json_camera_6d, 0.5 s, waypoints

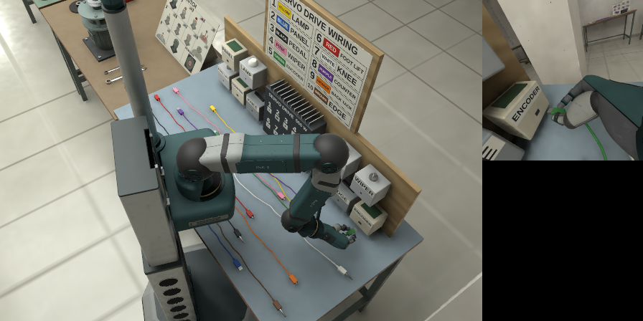R 369 244 1443, 65 -7 75, 56 72 -41, 4, tips 16 33 124, 16 60 126, 7 45 63. Base. Camera 2158, 0 -59 -80
{"arm": {"position": [0.369, 0.244, 1.443], "rotation": [0.512, -0.689, -0.513, 0.556, 0.721, -0.413], "gripper": 0.004, "thumb": [0.016, 0.033, 0.124], "index": [0.016, 0.060, 0.126], "middle": [0.007, 0.045, 0.063]}, "base": [0.000, 0.000, 0.000]}

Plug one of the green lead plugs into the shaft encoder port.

{"arm": {"position": [0.380, 0.228, 1.450], "rotation": [0.383, -0.784, -0.489, 0.612, 0.612, -0.501], "gripper": 0.000, "thumb": [0.017, 0.041, 0.122], "index": [0.017, 0.052, 0.124], "middle": [0.007, 0.045, 0.063]}, "base": [0.000, 0.000, 0.000]}
